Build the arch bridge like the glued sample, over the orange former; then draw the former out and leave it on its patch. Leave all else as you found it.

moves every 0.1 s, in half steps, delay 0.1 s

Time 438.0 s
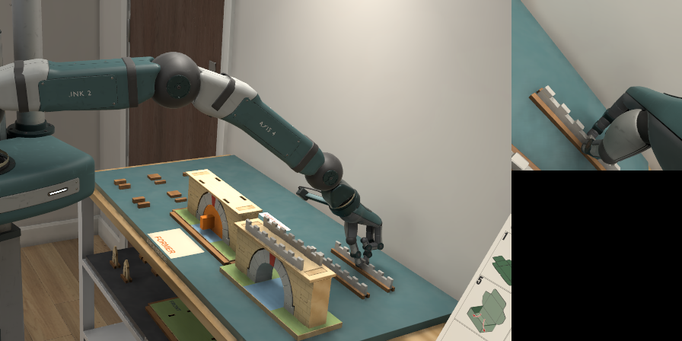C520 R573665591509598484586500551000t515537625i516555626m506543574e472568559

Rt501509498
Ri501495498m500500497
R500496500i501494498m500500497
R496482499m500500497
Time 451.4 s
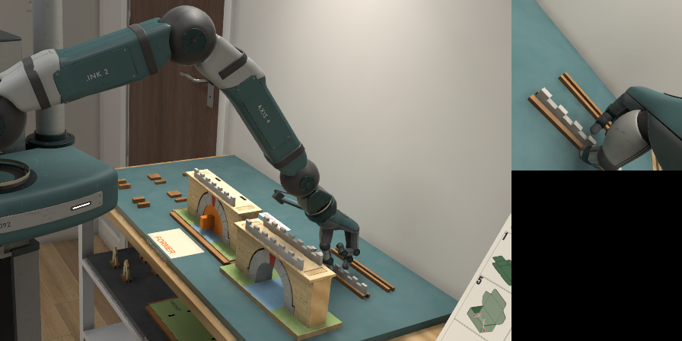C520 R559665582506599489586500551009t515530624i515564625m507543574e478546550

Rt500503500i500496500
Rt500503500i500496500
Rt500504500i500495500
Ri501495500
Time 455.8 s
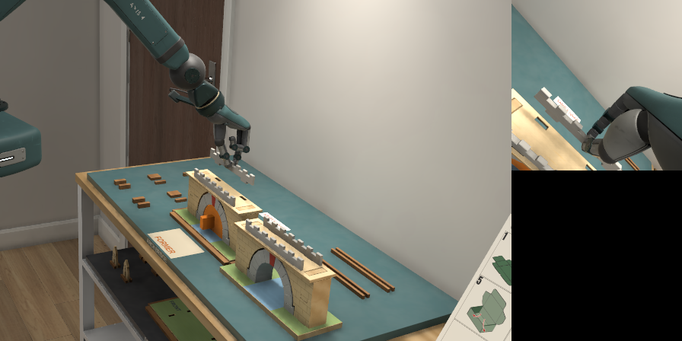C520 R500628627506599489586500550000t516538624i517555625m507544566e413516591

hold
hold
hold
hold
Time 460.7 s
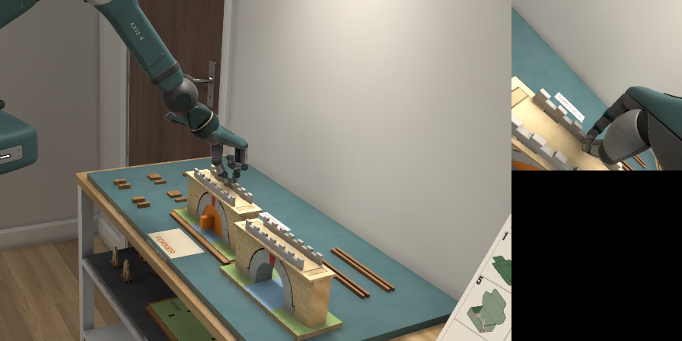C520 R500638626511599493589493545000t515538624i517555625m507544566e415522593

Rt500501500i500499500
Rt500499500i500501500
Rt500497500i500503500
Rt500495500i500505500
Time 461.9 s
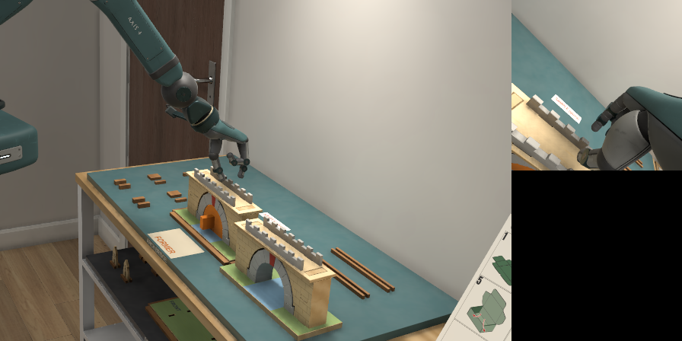C520 R500634625511599495590492543019t515523624i516571625m506543573e414520593

R531466458535546502500
R538478449538550499500
R539484446538548499500
R537486447538548499500
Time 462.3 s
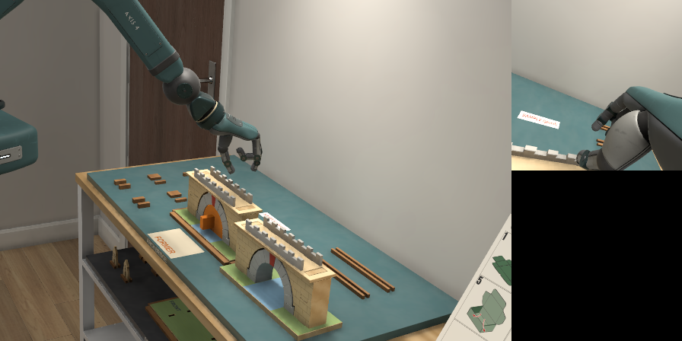C520 R507627617513598518599486506020t515522624i515571625m506543574e413517588

R539488444540548497500
R538490442542546497500
R536490443542546495500
R536490443542544495500
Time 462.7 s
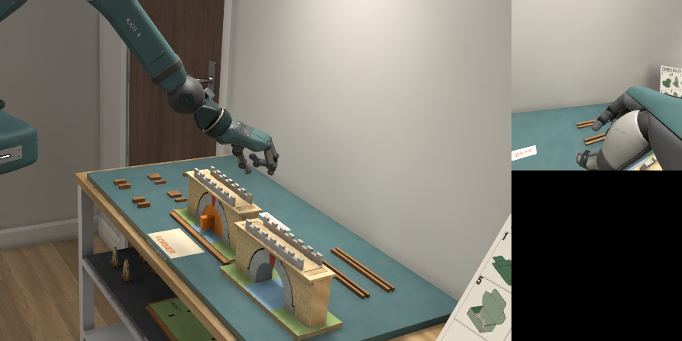C520 R516624607525588540594489467020t515522624i515571625m506543574e415518583

R533492447540540495500
R529494456536534496500
R517496472520520496500
hold
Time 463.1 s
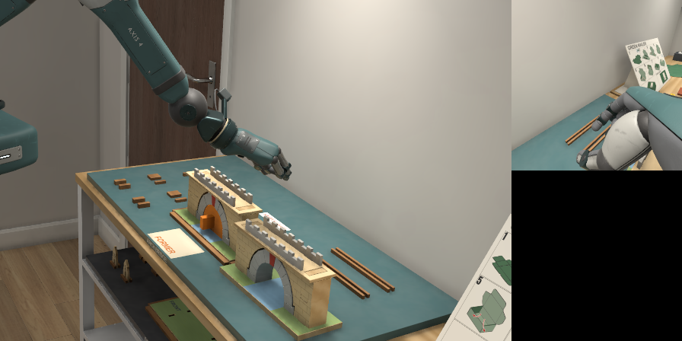C520 R523622598541574554581499441020t515522624i515571625m506543574e418521578

hold
R500500498500500500500
hold
B500500499
B500500492
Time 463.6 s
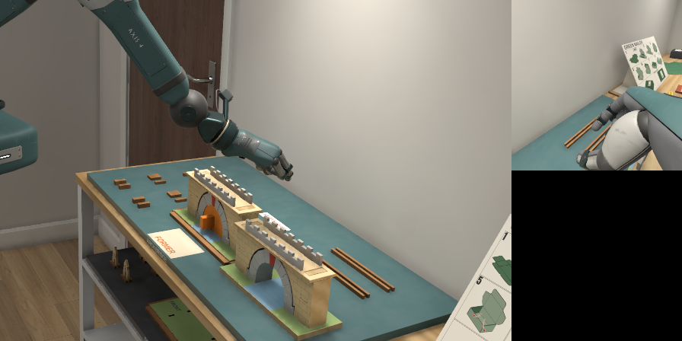C520 R524622597541573554580499440020t515522624i515571625m506543574e418521578

B500500477
R499500496 B500500461
B500500447
B500500438
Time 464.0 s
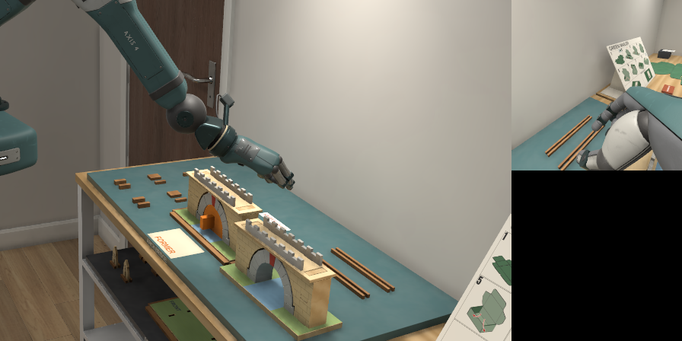C520 R524622581546573551575499434020t515522624i515571625m506543574e418521573

R500498500 B500500433
R500500498 B500500432
B500500434
B500500441
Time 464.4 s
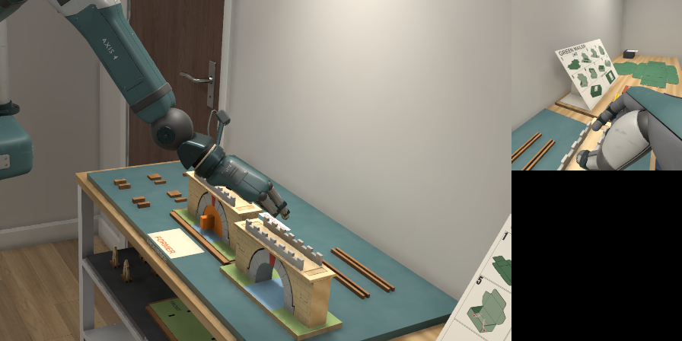C520 R520622545555573540560499420020t515522624i515571625m506543574e414521559

B500500452
R500498502 B500500466
B500500482
R500500502 B498500495
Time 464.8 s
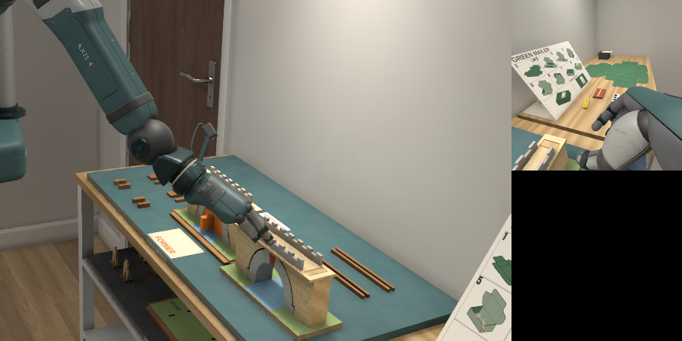C520 R514622522560573533549499413020t515522624i515571625m506543574e410521549

R500500502 B491500500
B481500501
B471500501
B462500501
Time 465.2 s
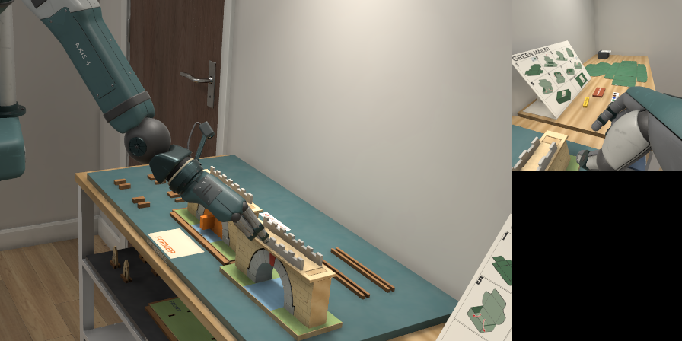C520 R512622525560573533549499413020t515522624i515571625m506543574e408521552

B453500500
B446500500
B441500500
B437500500
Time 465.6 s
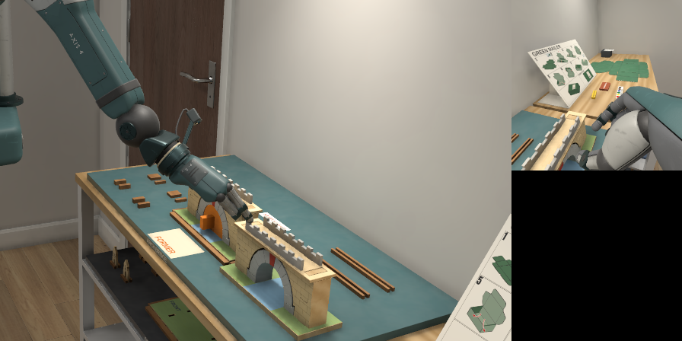C520 R506622544560573533549499413020t515522624i515571625m506543574e402521570

B434500500
B432500500
B432500500
B434500500
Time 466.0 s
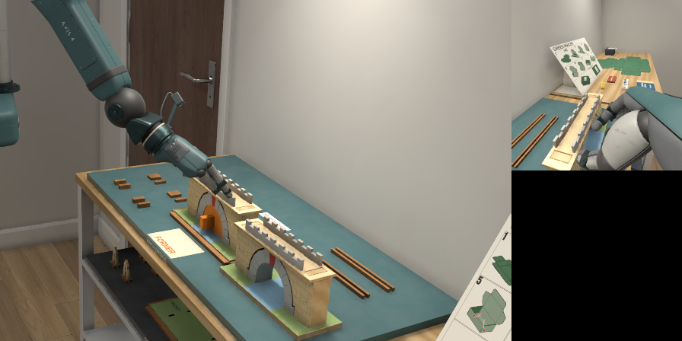C520 R494622575560573533549499413020t515522624i515571625m506543574e392521597

B438500500
B443500500
B448500500
B455500500
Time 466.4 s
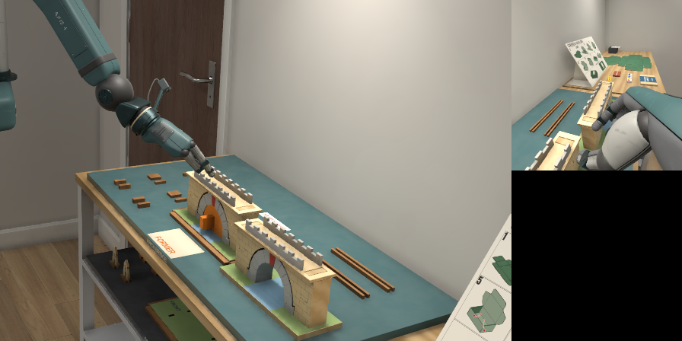C520 R485622600560573533549499413020t515522624i515571625m506543574e382521623

B464500500
B473500500
B483500500
B493500500
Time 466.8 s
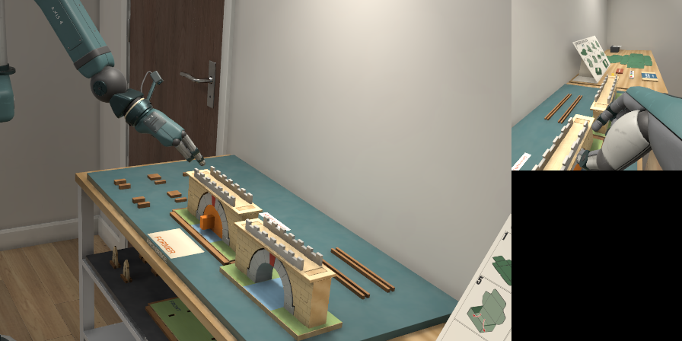C520 R480622614560573533549499413020t515522624i515571625m506543574e376521638

hold
hold
R500528500
R500558502502502500500
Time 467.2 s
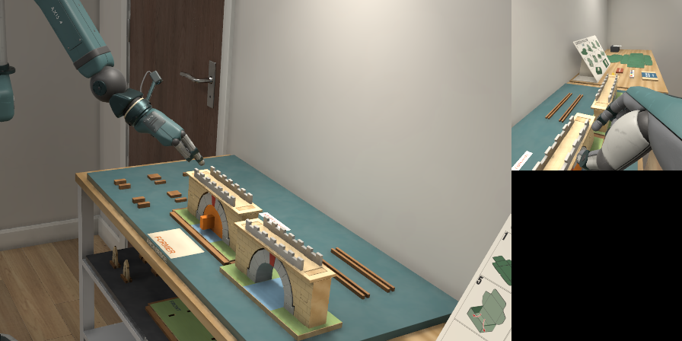C520 R480622614560573533549499413020t515522624i515571625m506543574e376521640

R504580497
R504586497502502498500
R500586498502502498500
R500582500
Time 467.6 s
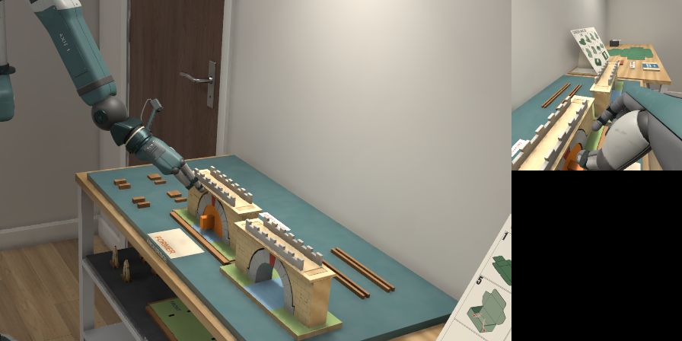C520 R480640614561572533548500412020t515522624i515571625m506543574e383531638

R502570500
R504556499502500500500
R506540501
R509530504
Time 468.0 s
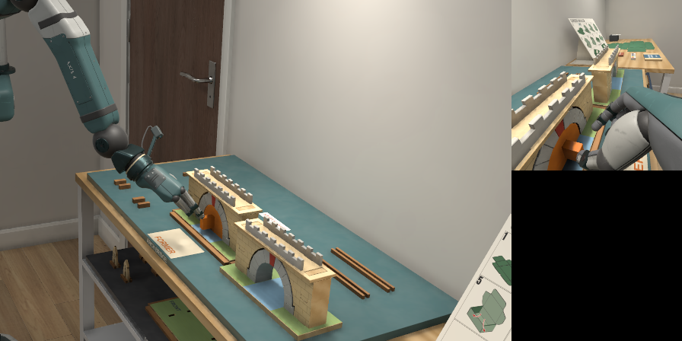C520 R481654614561572533548501412020t515522624i515571625m506543574e389542636

R507514503
R502504500
hold
hold
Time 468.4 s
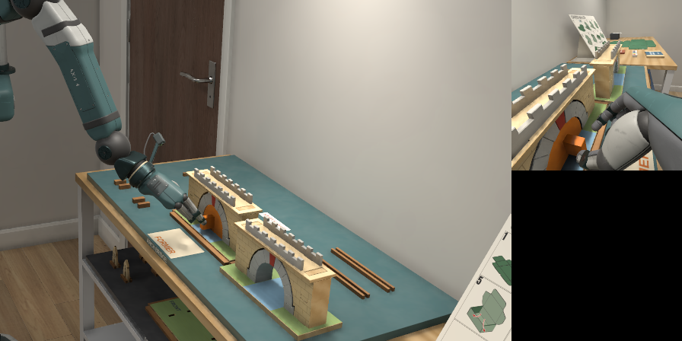C520 R482657615561571534548501412020t515522624i515571625m506543574e391546636

hold
hold
hold
R498500500
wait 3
R512514508500498498500
R523526514500496498500
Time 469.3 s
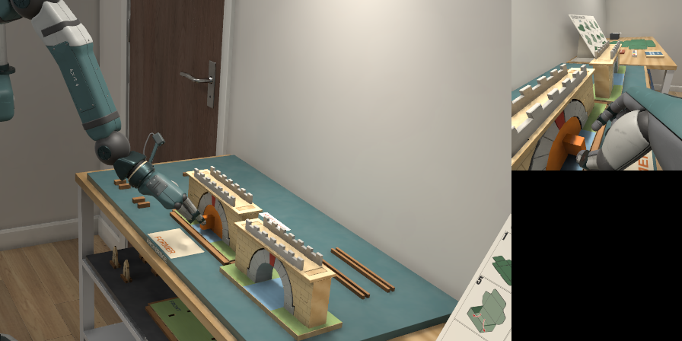C520 R483657615561571534548500412020t515522624i515571625m506543574e391546635

R525528514
R518522511500498500500
R512516508500498500500
R509510504
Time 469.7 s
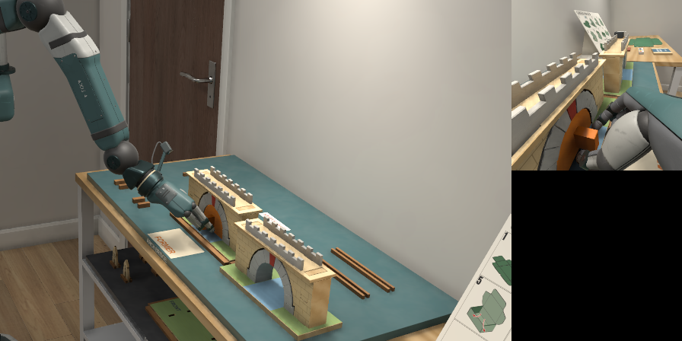C520 R487663618561571535550500413020t515522624i515571625m506543574e394553637

R505506503
hold
hold
Rt500504500i500496500
hold
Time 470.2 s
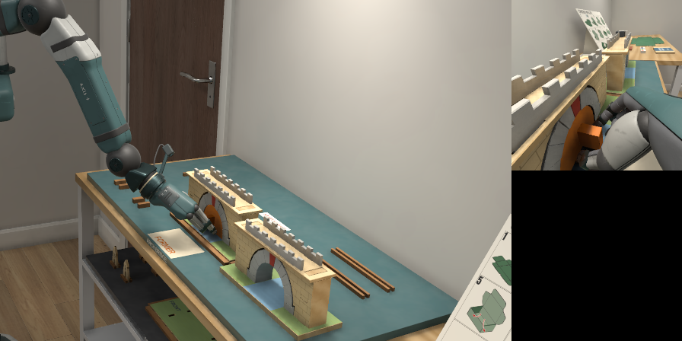C520 R488664618561571536550500414020t515522624i515571625m506543574e394555637

Rt500504500i500495500
Rt500504500i500495500
Ri500495500
Rt500503500i500495500
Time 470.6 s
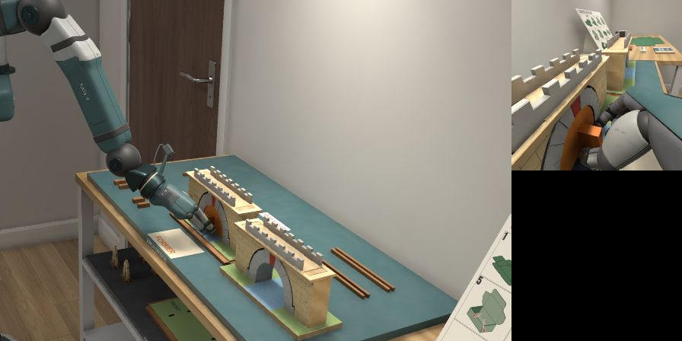C520 R488664618561571536550500414013t515527624i516567625m506543574e394555637

Rt500503500i500495500
Rt500503500i500495500
Rt500503500i500495500
Rt500504500i501495500
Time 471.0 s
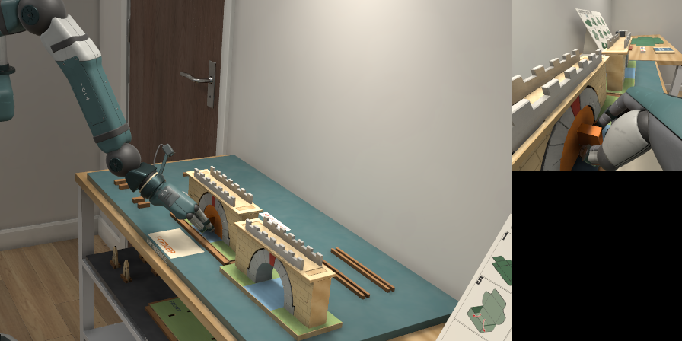C520 R488664618561571536550500414007t515530624i516561626m506543574e394555637

Rt500499500i501495500
Ri501494500
Rt501512497i502488496m500500499
R500500500t502524492i504477489m500500497
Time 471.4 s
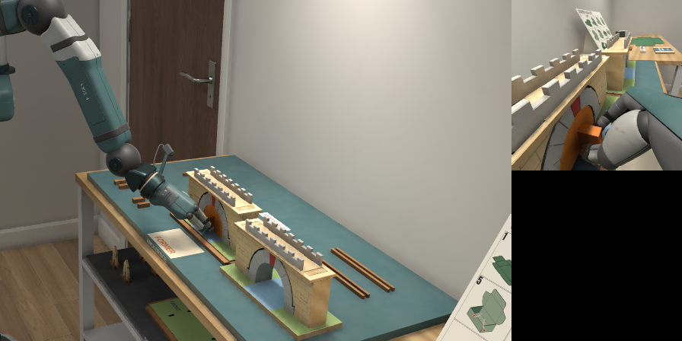C520 R488664618561571536550500414005t515530624i516557626m506543574e394555637

Rt503534485i506469481
Rt503532486m500500497
Rt503533486i506469483m500500497
R493500497m500500497
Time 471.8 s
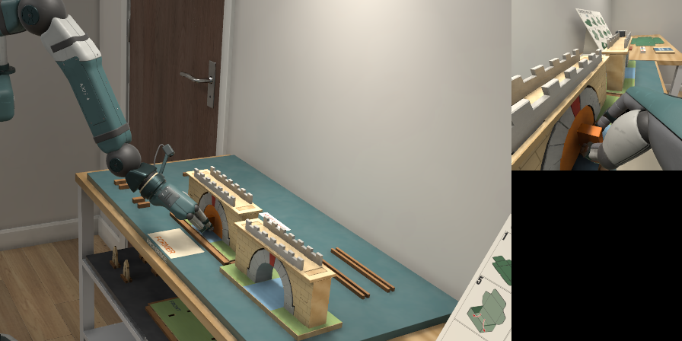C520 R488664618561571536550500414001t515533624i517555625m506543570e394555637

R487500494500502500500m500500497
R482500491
R477500488500502500500i506468482m500500497
R477498488500502500500
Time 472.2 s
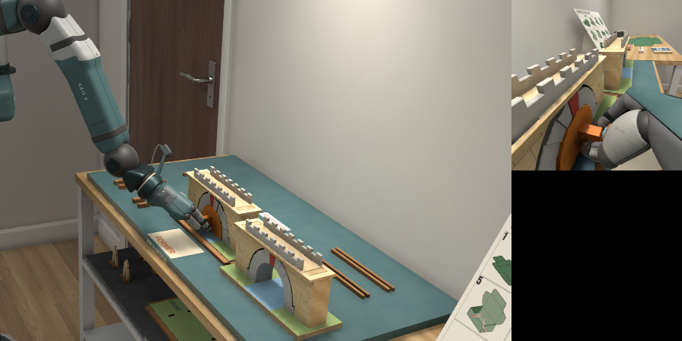C520 R486664618561571535550500413001t516533624i517555626m506544567e394554636

R476498488
R476498490500502500500m500501497
R476498490500502500500
hold
